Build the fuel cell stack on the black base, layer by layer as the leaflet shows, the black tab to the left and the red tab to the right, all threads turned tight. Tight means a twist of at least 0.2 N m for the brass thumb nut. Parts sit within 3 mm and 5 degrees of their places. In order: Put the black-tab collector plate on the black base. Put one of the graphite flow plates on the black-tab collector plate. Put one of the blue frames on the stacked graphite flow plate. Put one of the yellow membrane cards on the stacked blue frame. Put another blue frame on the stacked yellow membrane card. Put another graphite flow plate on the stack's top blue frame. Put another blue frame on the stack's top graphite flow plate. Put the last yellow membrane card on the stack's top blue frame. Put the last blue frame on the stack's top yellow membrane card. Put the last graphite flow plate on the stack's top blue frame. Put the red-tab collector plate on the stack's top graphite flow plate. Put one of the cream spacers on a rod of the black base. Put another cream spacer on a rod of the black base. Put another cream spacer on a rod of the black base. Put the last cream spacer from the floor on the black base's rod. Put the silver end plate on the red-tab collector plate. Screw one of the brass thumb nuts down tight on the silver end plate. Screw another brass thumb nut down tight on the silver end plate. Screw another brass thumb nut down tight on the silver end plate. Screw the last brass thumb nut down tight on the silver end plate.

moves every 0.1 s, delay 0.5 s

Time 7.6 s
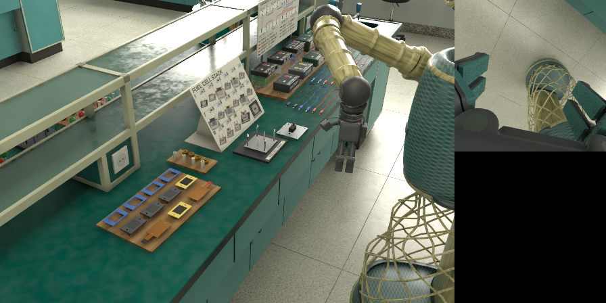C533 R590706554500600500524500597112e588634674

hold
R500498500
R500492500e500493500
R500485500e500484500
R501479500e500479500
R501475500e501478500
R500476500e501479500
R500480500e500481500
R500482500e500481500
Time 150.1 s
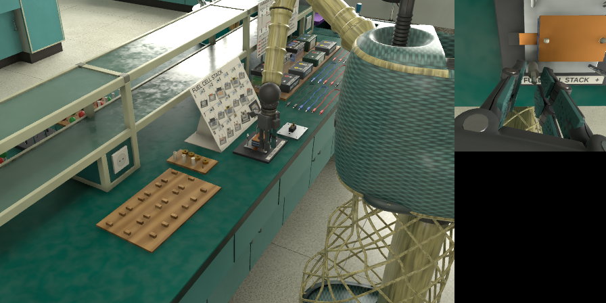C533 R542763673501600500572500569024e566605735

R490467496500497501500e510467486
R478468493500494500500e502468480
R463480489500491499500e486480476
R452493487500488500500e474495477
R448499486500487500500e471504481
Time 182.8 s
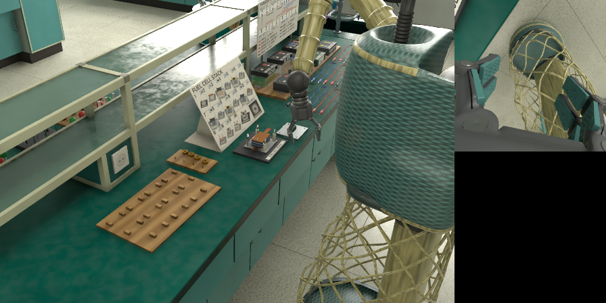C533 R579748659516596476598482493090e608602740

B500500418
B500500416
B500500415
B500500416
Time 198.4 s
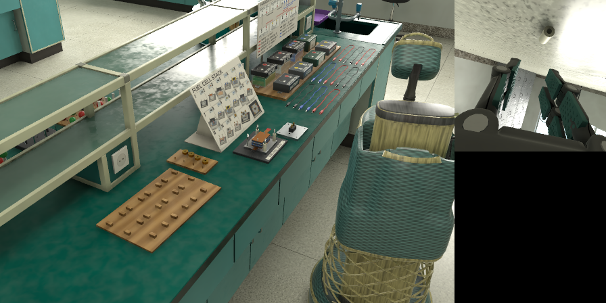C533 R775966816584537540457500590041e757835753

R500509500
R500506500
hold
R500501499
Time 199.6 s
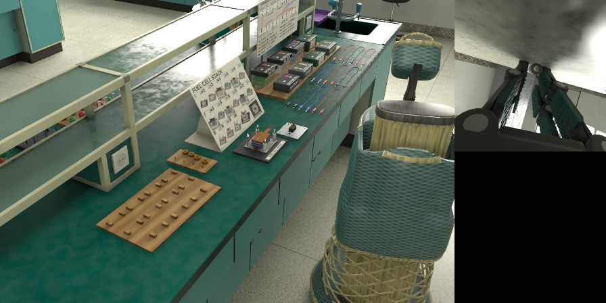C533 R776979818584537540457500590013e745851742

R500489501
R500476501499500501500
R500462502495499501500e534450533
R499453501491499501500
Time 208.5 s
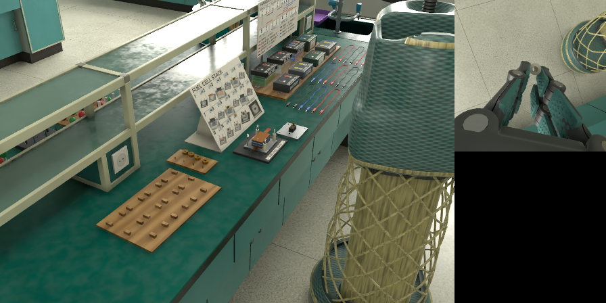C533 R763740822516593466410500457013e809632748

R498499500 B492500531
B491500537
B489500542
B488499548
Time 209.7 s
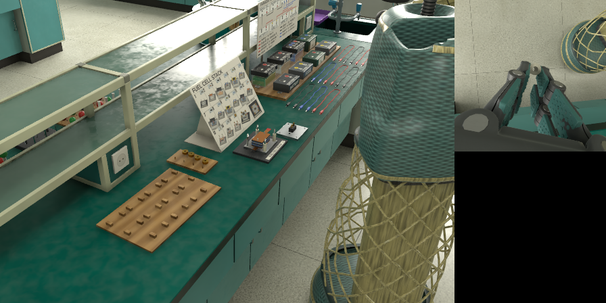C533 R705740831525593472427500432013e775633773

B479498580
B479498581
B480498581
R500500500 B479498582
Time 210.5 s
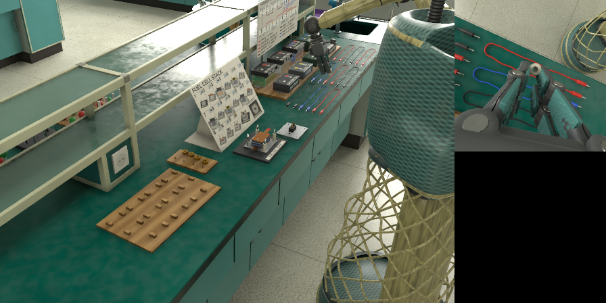C533 R617740810535593487466500406013e706633791

B481498578
B481498575
B481498573
B482498570
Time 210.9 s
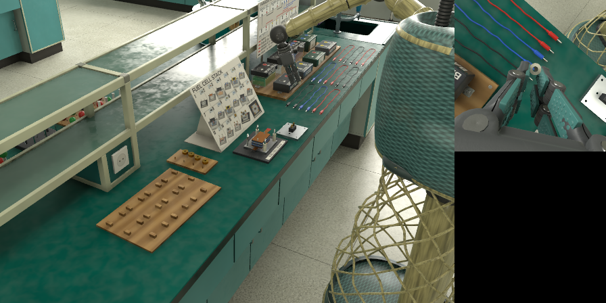C533 R576740783538593496491500400013e667633786

B484498566
B485498562
R500500501 B485499558
B486499553
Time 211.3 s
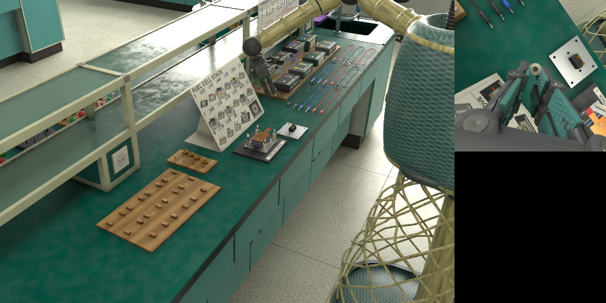C533 R545740748537593505515500401013e632633773

R502499500 B488499549
B490499544
B491499539
R500500501 B492499534
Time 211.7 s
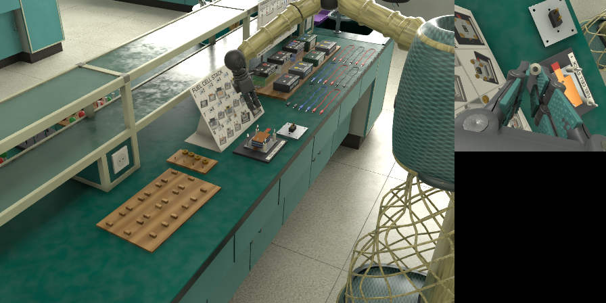C533 R526740713536593513535500406013e606633755

B493499527
B495499521
B497499515
R500500502 B498499509
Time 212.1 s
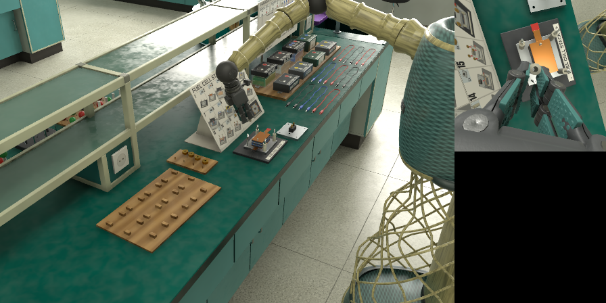C533 R518740687533593518548500412013e590632739

hold
hold
hold
hold
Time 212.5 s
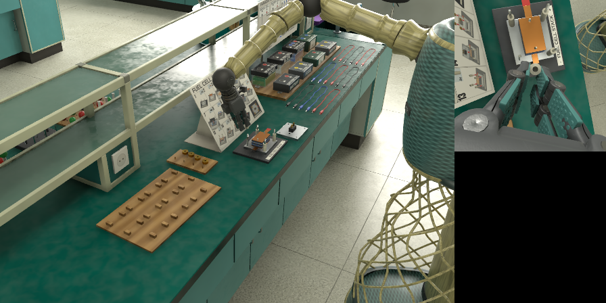C533 R515739673532593520554500416013e582632729

R501504506500500501500 B500500500
R503509515
R504513522499500502500
R504516523499500503500
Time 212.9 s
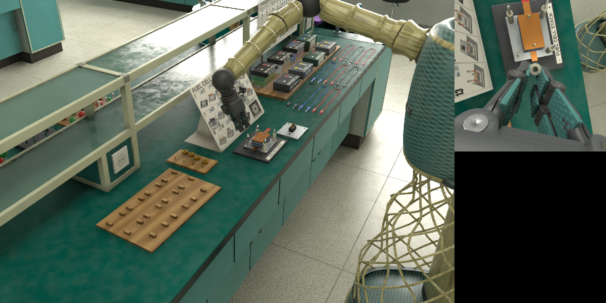C533 R514740672531593520555500417013e581632728

R503516516499500502500
R502513508
R501507502
hold
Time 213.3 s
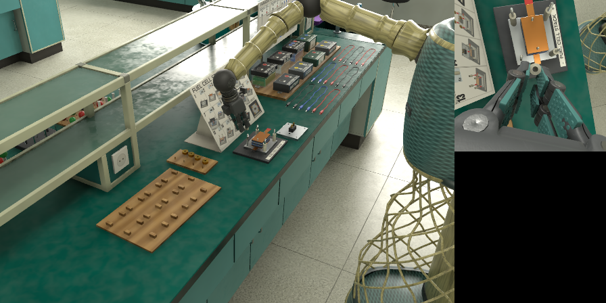C533 R515742676530593520555500417013e582633730

hold
hold
hold
hold
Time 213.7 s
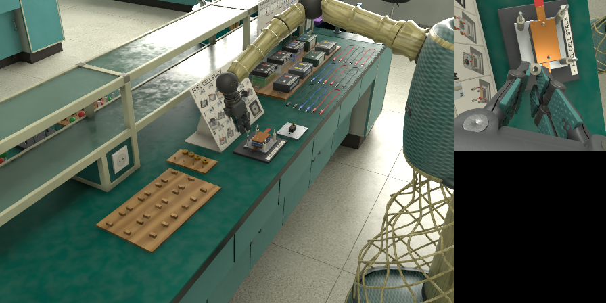C533 R516749683528594519555500417013e585636735

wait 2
R501502499
R501504499
R500506499
R500506499
R500507500
R500506500
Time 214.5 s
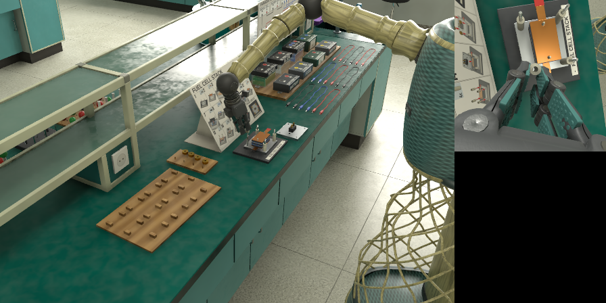C533 R516749682528594519555500417013e585636735

R500507500
hold
hold
R500503500
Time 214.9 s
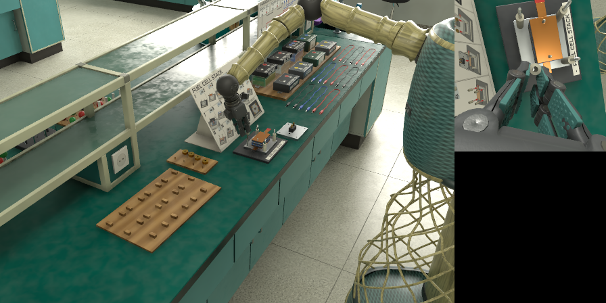C533 R516751682528594519555500417013e584638734

R500500500
R500498500
R500497500
R501497500
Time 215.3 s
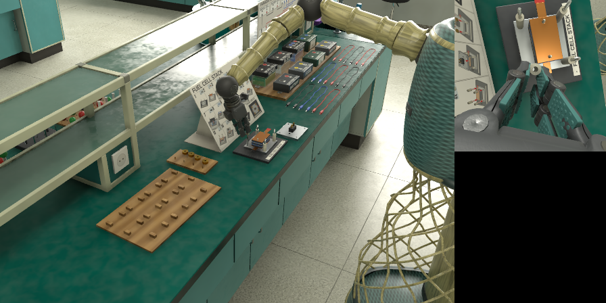C533 R516751682529593520555501417013e583638733

hold
hold
hold
R500500500
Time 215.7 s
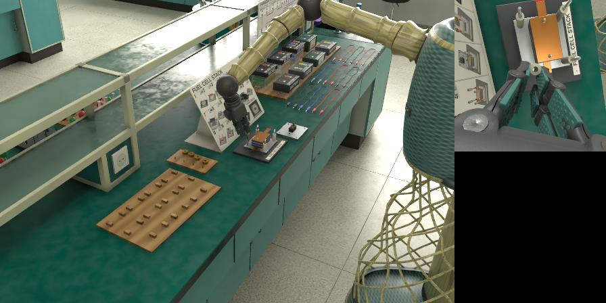C533 R516751682528594519555500417013e584637734

R500500501
R500501501
hold
R500502500
R500503499
R500504499
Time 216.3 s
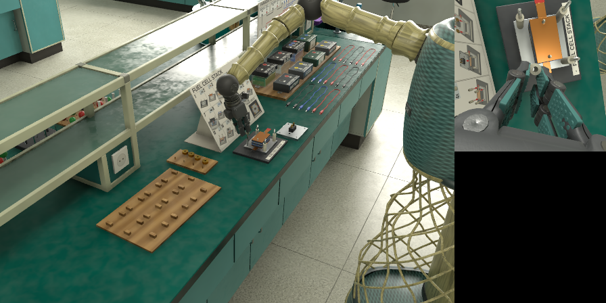C533 R516751682528594519555500417013e584637734

R500505500
hold
hold
hold
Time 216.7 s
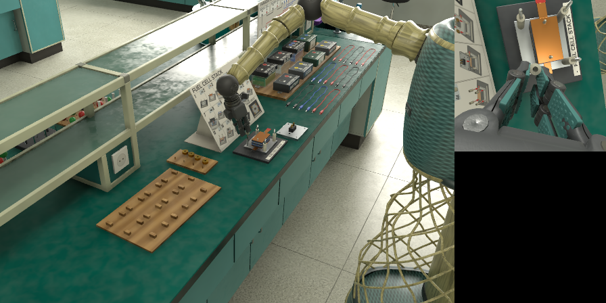C533 R516751683528594519555500417013e584637734

hold
R500509499
R500518499
R500524500
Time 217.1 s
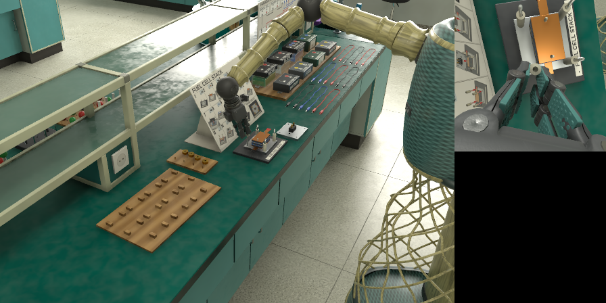C533 R516753683528594519555500417013e584639734

R500524500
R501518499
R500511499500500501511
R500505499
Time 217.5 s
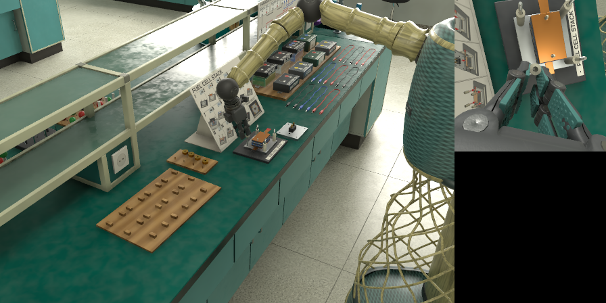C533 R516756682528594519555500417013e583639734

R500501500500500500500
hold
hold
hold
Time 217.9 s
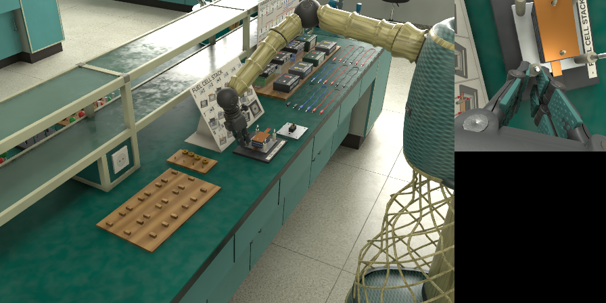C533 R516765683528594519555500417013e581645732

R500488499
R500475499
R501462499
R504457501500499500503
R516466511498497501500
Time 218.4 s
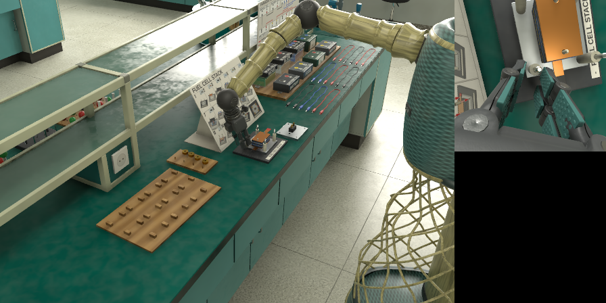C533 R516766683528594519555500417024e581645732

R531481521495494503503
R539492528494493504500e543494546
R541497529494492504503e545500545
R540500527495492503500e547503543
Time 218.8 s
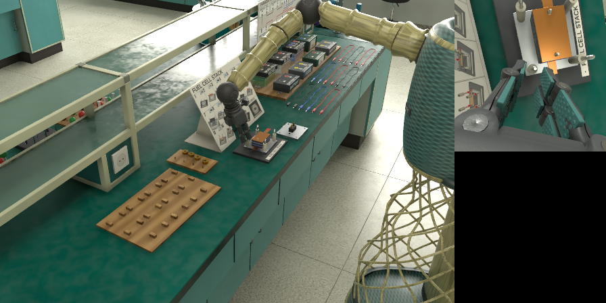C533 R516756682528594519555501417024e583640734

R540500526495491504500
R541501527495491504500
R542500528495492504505
R540500528495492504500
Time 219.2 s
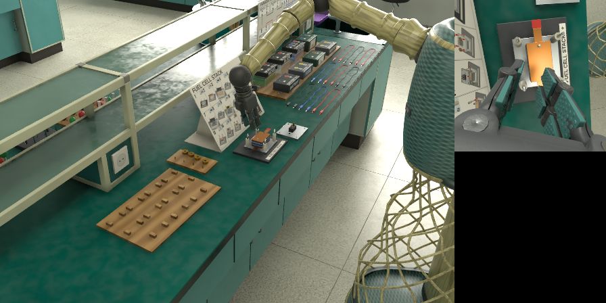C533 R528746691522596516562499421029e597633748

R540502528495491504503
R540505527496492505500
R539509526496492505500
R534518522497493504500
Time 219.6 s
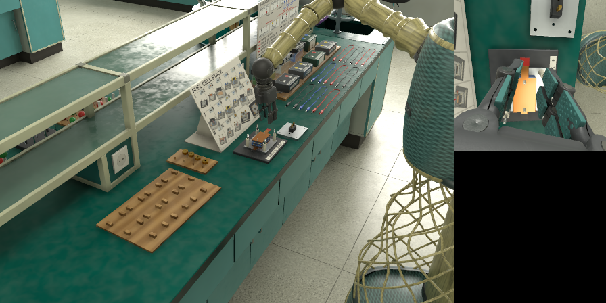C533 R545746703514599510572497431032e620634767

R527528517498495502500
R514528509499497501500
R504523502
R499512499
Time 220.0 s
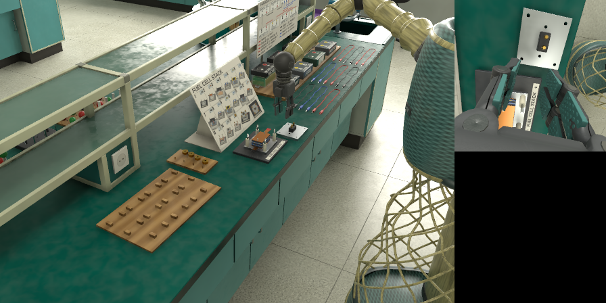C533 R563747715505600504580498441041e648641781

R500503499
hold
hold
R497513500500499500500
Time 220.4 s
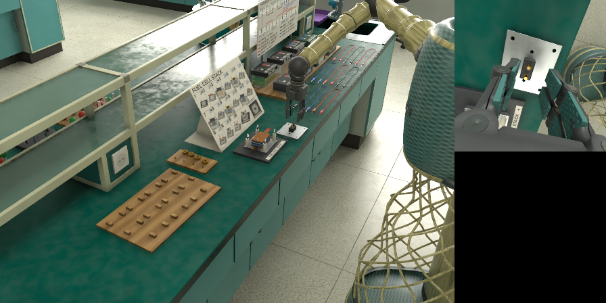C533 R575757723500600500585500448041e665650787

R494525500e484503497
R496523500
R499515499
R500508499
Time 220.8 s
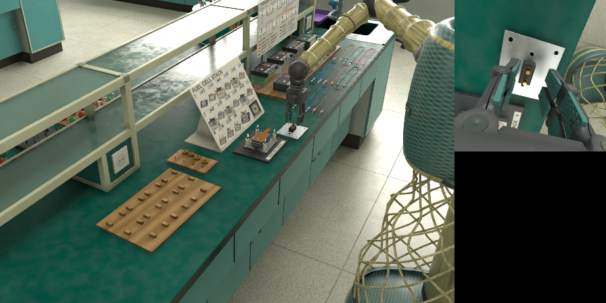C533 R575760723500600500585500448041e663650786

hold
R500500499
R500500499500499500460
hold
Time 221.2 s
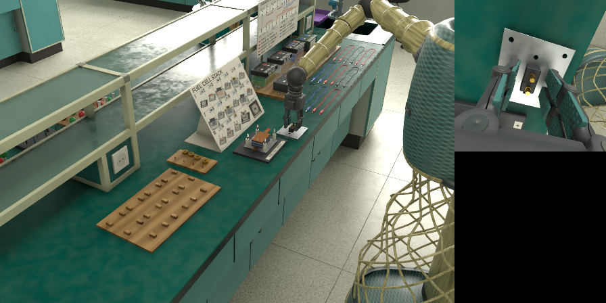C533 R573768723501600500586499448041e658651785

hold
hold
hold
hold
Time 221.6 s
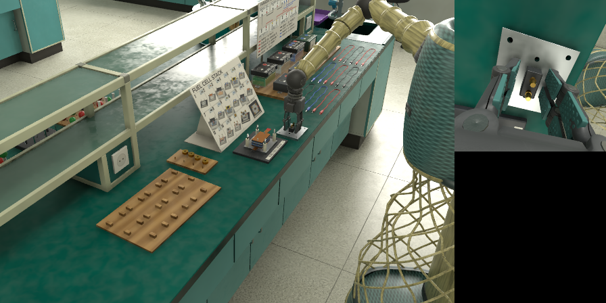C533 R573771723500600500586500448041e657651785

R501488500
R501475500
R500461499
R499453498
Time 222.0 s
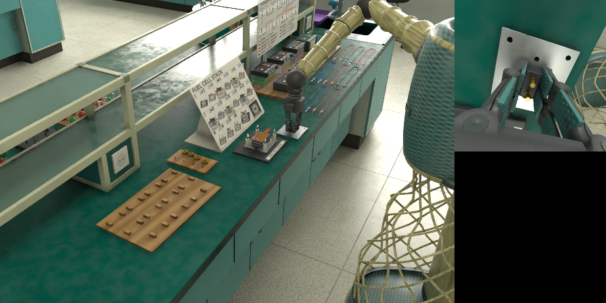C533 R573771723500600500586500449022e656651785

R493453494
R485459489
R474474480
R464489473500499500500e452481486
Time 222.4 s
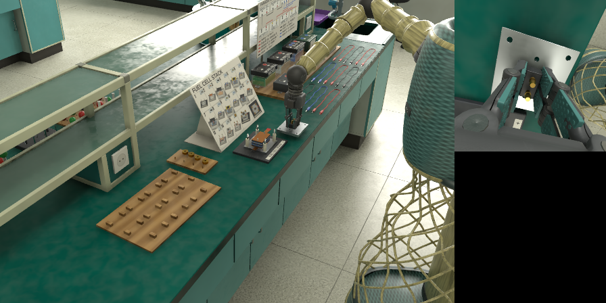C533 R574764724500600500586500449022e660651786

R459496470
R460498470
R461498471500499501500
R463499473
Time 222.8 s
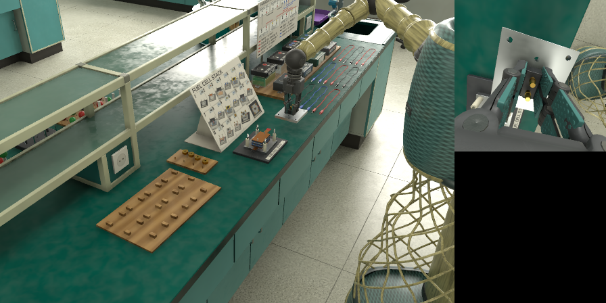C533 R569746720500600500586500449022e663647786

R471502479
R482505486
R492503494500499501500
hold
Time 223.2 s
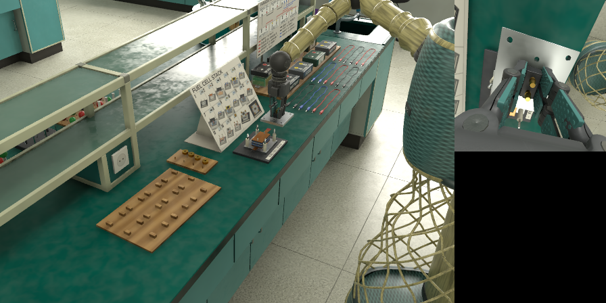C533 R552745708501600500587499450022e640639778

hold
hold
R494501489
R489503479
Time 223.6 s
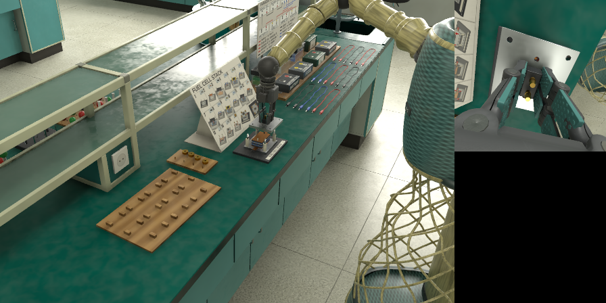C533 R541747699501600500587500451022e624636770

R488503478
R491502483e486503491
R497501491
R500502498
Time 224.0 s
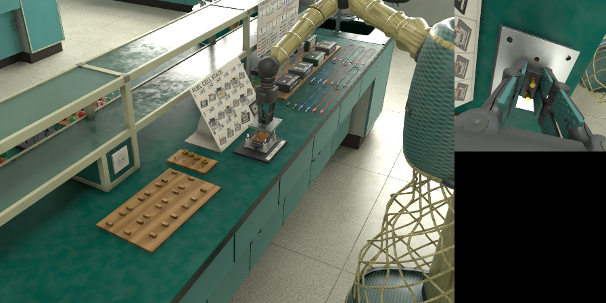C533 R540747699500600500587500451022e623636769

R500504500
R500506499
R500507499
R501508500
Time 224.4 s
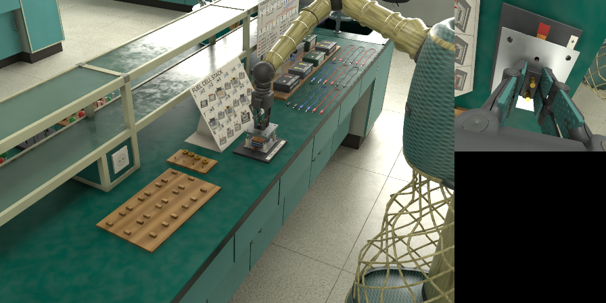C533 R536749691500600500587500451022e615636764

R500506500
R500505500
R501507500
R501509500
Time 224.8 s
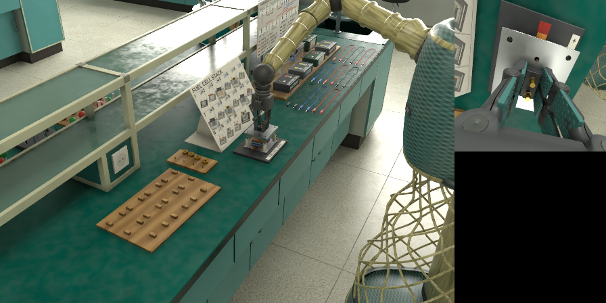C533 R536752691500600500587500451022e614637763

R501509500
hold
hold
hold
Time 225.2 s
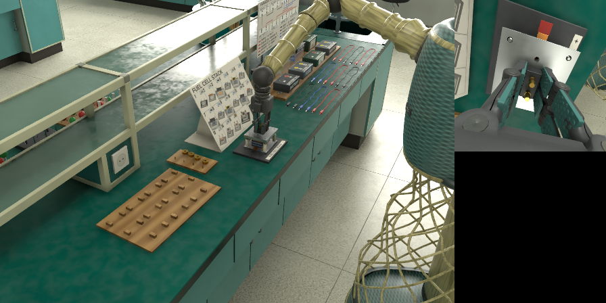C533 R536754691501600499587499451022e613638763

R501503499501501502500
R500499499
hold
R500496499
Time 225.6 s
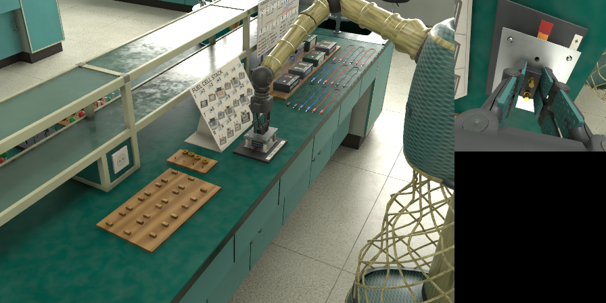C533 R535754691502600499587498451022e612639763

R500497499
hold
R500501500
R500503500
R500504500
